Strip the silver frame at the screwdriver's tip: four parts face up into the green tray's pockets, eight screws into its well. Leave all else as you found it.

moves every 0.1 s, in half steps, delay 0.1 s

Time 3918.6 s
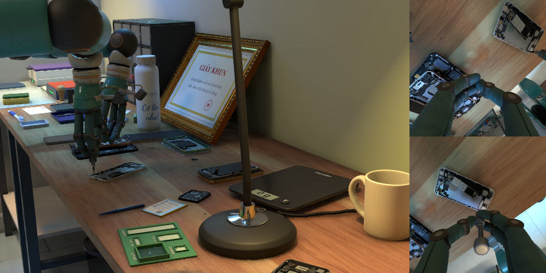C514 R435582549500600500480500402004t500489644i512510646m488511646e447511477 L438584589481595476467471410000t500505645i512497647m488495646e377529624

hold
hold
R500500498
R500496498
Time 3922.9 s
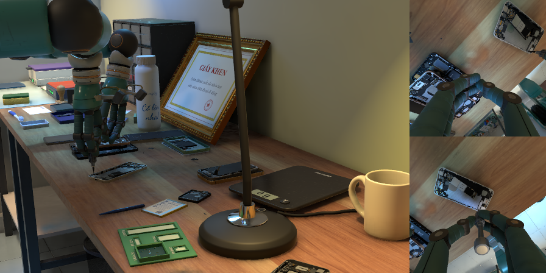C514 R435582549500600500480500402004t500489644i512510646m488511646e447511477 L438584589481595476467471410000t500505645i512497647m488495646e377529624

R500492500
R500488500
R500488500500506500500
R502492500500542500500e500490498
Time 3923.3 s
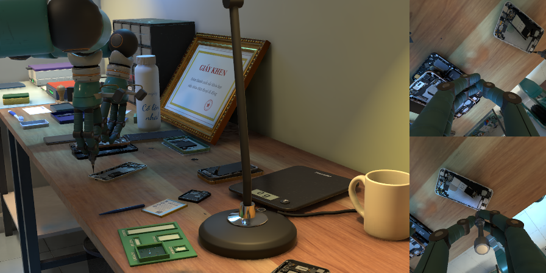C514 R435581549500600500480500402004t500489644i512510646m488511646e447510476 L438584589481595476467471410000t500505645i512497647m488495646e377529624

R502496500500580500500e500492498
R502498498500600500500
R502500498500602500500
R502500498500602500500e500494498
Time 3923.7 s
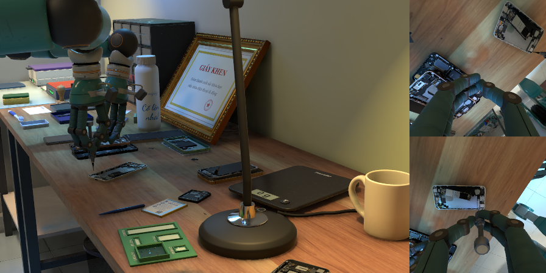C514 R435580549500600500437500423004t500489645i512510646m488511646e447509476 L438584589481595476467471410000t500505645i512497647m488495646e377529624

R500500498500602500500
R500500498500604500500
R500502498500602500500
R500500498500602500500e500492498
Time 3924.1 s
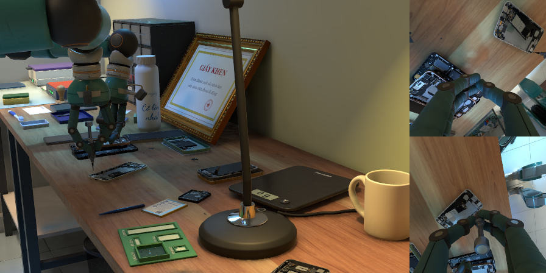C514 R435580548500600500400500497004t500489644i512510646m488511646e447509476 L438584589481595476467471410000t500505645i512497647m488495646e377529624

R500500498500602500500
R500498498500602498500
R498500498500602500500
R498500498500604500500e500492498
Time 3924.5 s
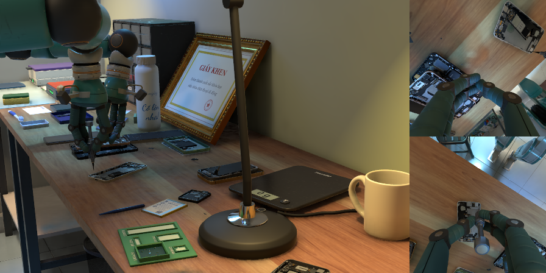C514 R435580548500600500419500558004t500489644i512510646m488511646e447508476 L438584589481595476467471410000t500505645i512497647m488495646e377529624

R498500498500604500500
R498498500500602500500
R496500501500596500500
R498500500500560500500
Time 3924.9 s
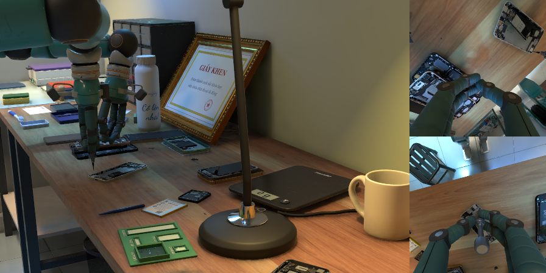C514 R435580548500600500481500598004t500489644i512510646m488511646e447507476 L438584589481595476467471410000t500505645i512497647m488495646e377529624

R500500500500522500500
R500500500
hold
R500500500500506500500
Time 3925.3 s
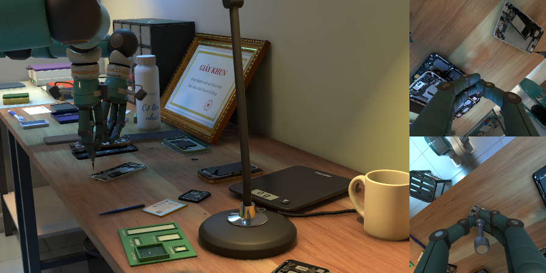C514 R434580548500600499508501600004t500489644i512510646m488511646e447507476 L438584589481595476467471410000t500505645i512497647m488495646e377529624

R500500500500544500500e499494504
R498500502500584500500
R498500502502602500500
R498500502502604500500
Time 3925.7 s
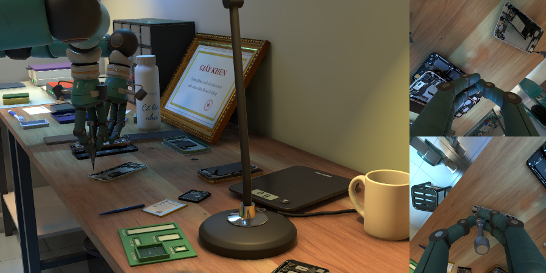C514 R434580548500600499538501592004t500489644i512510646m488511646e447507476 L438584589481595476467471410000t500505645i512497647m488495646e377529624

R498500502500606500500e499494506
R498500502500606500500
R500498502500606500500
R500498502500606500500e499492504
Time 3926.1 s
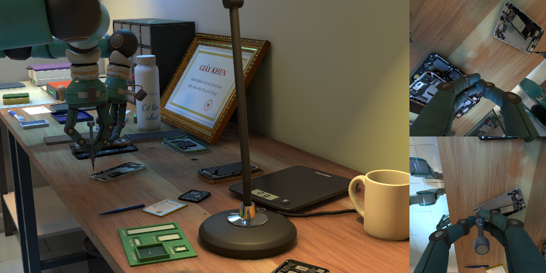C514 R434580548500600500592500539004t500489644i512510646m488511646e447506476 L438584589480595476467471410000t500505645i512497647m488495646e377529624

R500500502500606500500
R500500502500606498500
R502500502500606500500
R502500502500600500500e499494504
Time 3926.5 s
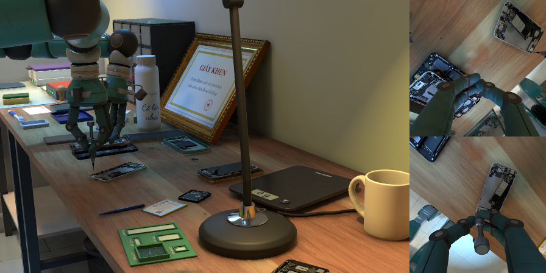C514 R434580549500600500589500454004t500489644i512510646m488511646e447506477 L438584589481595476467471410000t500505645i512497647m488495646e377529624

R502506500500564500500
R500510502
R500512500
R500510500
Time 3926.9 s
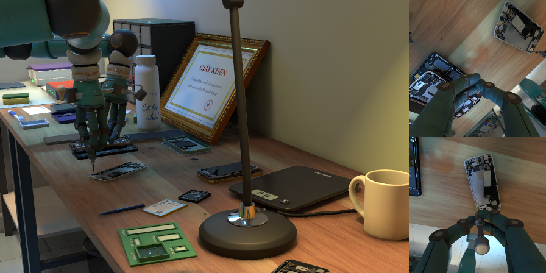C514 R434581549500600500565500424004t500489644i512510646m488511646e447505477 L438584589481595476467471410000t500505645i512497647m488495646e377529624

R500508500
hold
R500504500
hold
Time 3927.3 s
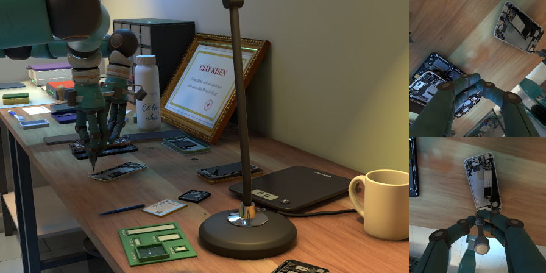C514 R434582549500600500566500424004t500489644i512510646m488511646e447506478 L438584589481595476467471410000t500505645i512497647m488495646e377529624

hold
R500506498
hold
hold
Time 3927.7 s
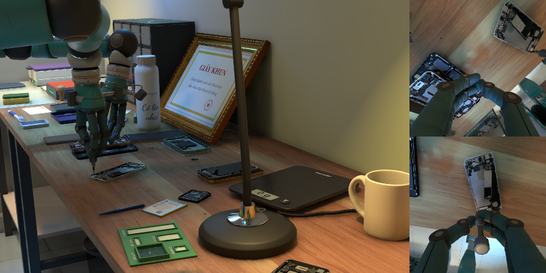C514 R434582549500600500566500425004t500489644i512510646m488511646e447506478 L438584589481595476467471410000t500505645i512497647m488495646e377529624

hold
R500504500
hold
hold
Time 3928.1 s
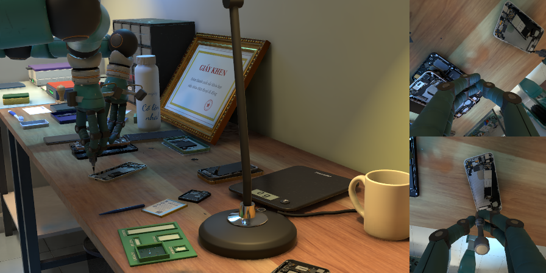C514 R434582549500600500566500425004t500489644i512510646m488511646e447506478 L438584589481595476467471410000t500505645i512497647m488495646e377529624

hold
hold
hold
R500504498500470500500
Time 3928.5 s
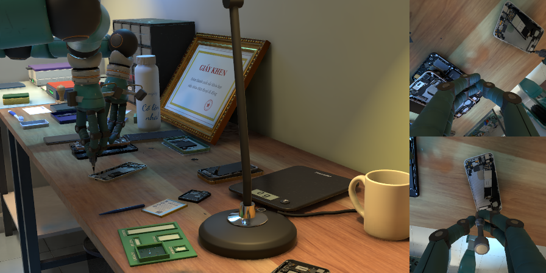C514 R434582549500600500566500425004t500489644i512510646m488511646e447506478 L438584589481595476467471410000t500505645i512497647m488495646e377529624

R498504498500440500500
R498506498500416500500
R497504496500402500500e500500500
R499504496498396500500
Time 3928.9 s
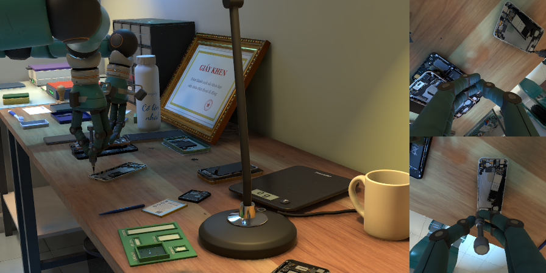C514 R434582549500600500592500462004t500489644i512510646m488511646e447507477 L438584589481595476467471410000t500505645i512497647m488495646e377529624

R499504496498396500500
R499506496500396500500
R501506496500394500500e501504494
R501504496498394500500
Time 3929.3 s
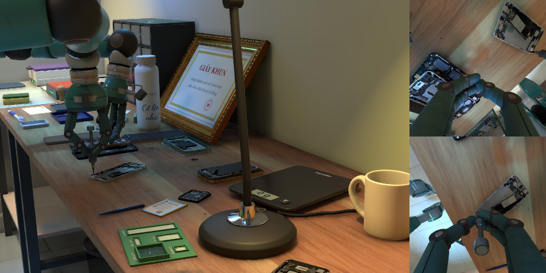C514 R434582548500600500593500536004t500489644i512510646m488511646e447507477 L438584589481595476467471410000t500505645i512497647m488495646e377529624

R502504498498402502500
R500506498500438502500e500500500
R500506498500476500500
hold
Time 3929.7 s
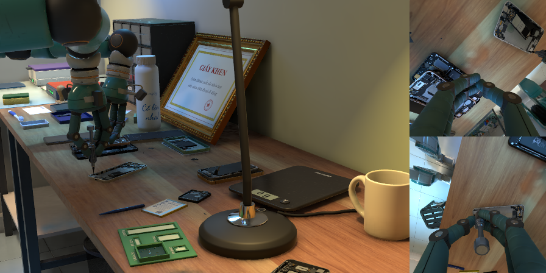C514 R434582548500600500560500580004t500489644i512510646m488511646e447507476 L438584589481595476467471410000t500505645i512497647m488495646e377529624

hold
hold
hold
hold
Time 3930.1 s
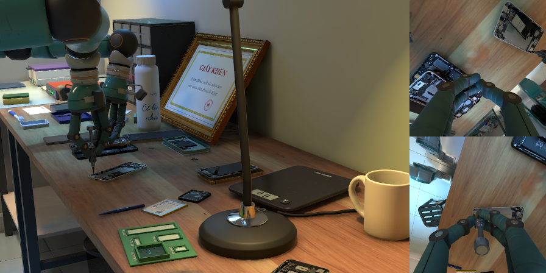C514 R434582548500600500560500580004t500489644i512510646m488511646e447507476 L438584589481595476467471410000t500505645i512497647m488495646e377529624

hold
hold
hold
R502504498498470500500
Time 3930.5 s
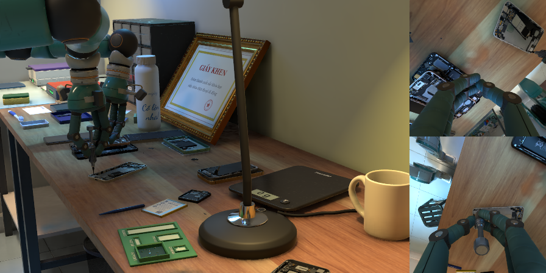C514 R434582548500600500560500580004t500489644i512510646m488511646e447507476 L438584589481595476467471410000t500505645i512497647m488495646e377529624

R502504498498438500500
R502504498500414500500
R502504498500402500500e500502498
R504504499498396500500
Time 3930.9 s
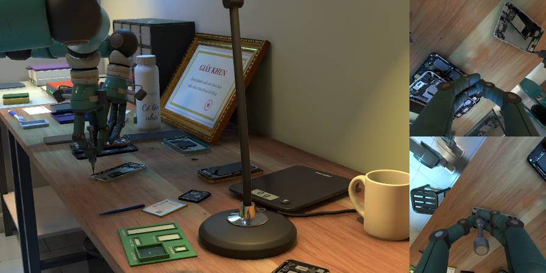C514 R434582548500600500517500599004t500489644i512510646m488511646e447508476 L438584589481595476467471410000t500505645i512497647m488495646e377529624

R502504500498394500500
R502504500498394502500
R502504500500394502500e500500500
R502504500500394500500
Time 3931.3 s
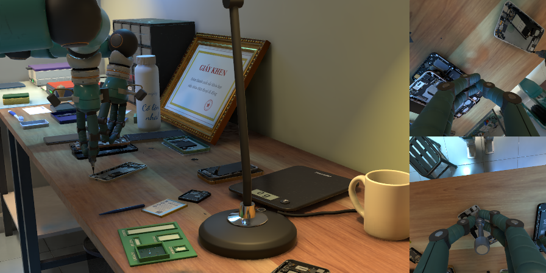C514 R435582548500600500443500582004t500489644i512510646m488511646e447508476 L438584589481595476467471410000t500505645i512497647m488495646e377529624

R502504500500402500500
R502504502500438500500
hold
hold
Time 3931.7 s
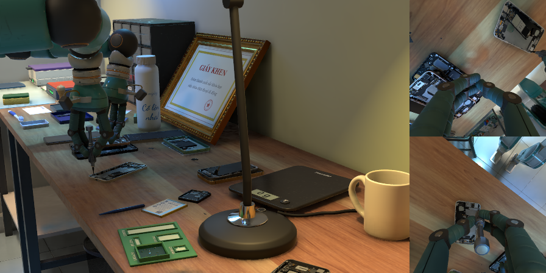C514 R435582548500600500409500541004t500489644i512510646m488511646e447509476 L438584589481595476467471410000t500505645i512497647m488495646e377529624

hold
R500504498
hold
hold
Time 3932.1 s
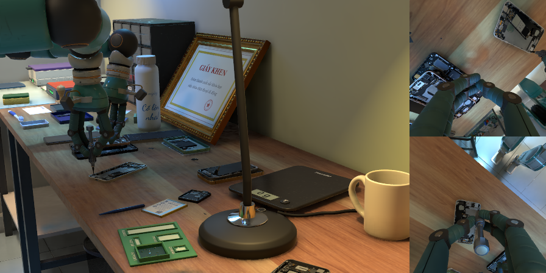C514 R435582548500600500408500540004t500489644i512510646m488511646e447509476 L438584589481595476467471410000t500505645i512497647m488495646e377529624

hold
hold
hold
hold
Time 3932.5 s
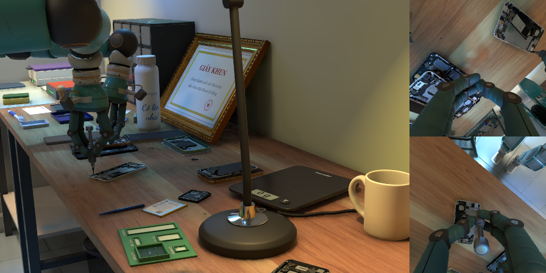C514 R435582548500600500408500540004t500489644i512510646m488511646e447509476 L438584589481595476467471410000t500505645i512497647m488495646e377529624

hold
hold
R500498500
R500494500
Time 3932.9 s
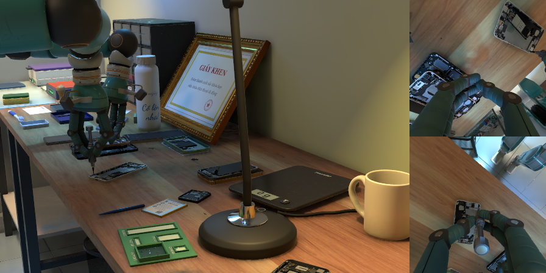C514 R435582548500600500408500540004t500489644i512510646m488511646e447509476 L438584589481595476467471410000t500505645i512497647m488495646e377529624

hold
hold
hold
R502502500
R502504500
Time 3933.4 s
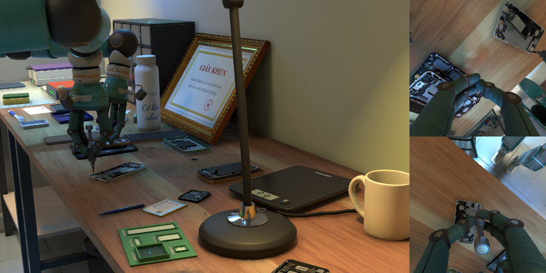C514 R435582548500600500408500540004t500489644i512510646m488511646e447508476 L438584589481595476467471410000t500505645i512497647m488495646e377529624

R500506500
hold
R500504500
hold
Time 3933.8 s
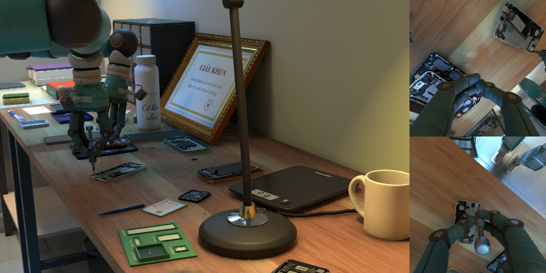C514 R435582548500600500408500540004t500489644i512510646m488511646e447509476 L438584589481595476467471410000t500505645i512497647m488495646e377529624

hold
hold
hold
hold
